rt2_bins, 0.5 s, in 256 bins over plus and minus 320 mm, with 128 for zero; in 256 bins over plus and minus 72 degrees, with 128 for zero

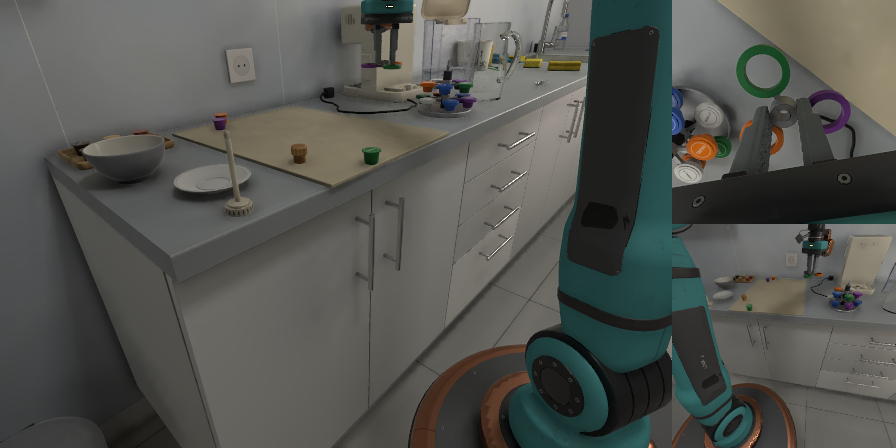R 622 -341 999, 0 1 -100, 71 71 0, 23. Camera 109 511 1085, 55 -69 -47, -79 -61 -3

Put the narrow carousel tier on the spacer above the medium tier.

0 106 87 135 128 128 128 206
